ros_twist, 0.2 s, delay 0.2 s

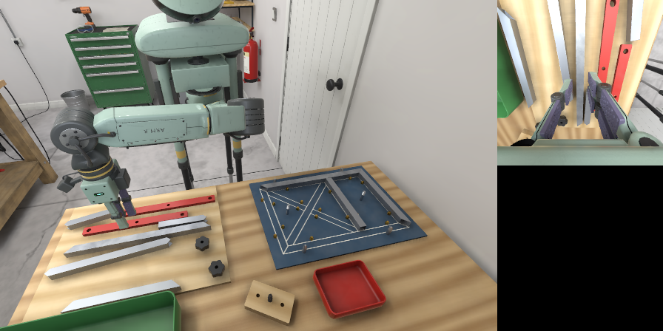R 637 -276 967, 0 0 -100, -100 6 0, 27. Base. Camera 1090 -78 1428, -75 21 -63, 28 96 -2

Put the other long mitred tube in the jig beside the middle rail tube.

twist: {linear: {x: -0.002, y: 0.003, z: -0.140}, angular: {x: 0.00, y: 0.00, z: 0.00}}
gripper: {position: 0.027}
cmd_vel: {linear: {x: 0.000, y: 0.000}, angular: {z: 0.00}}
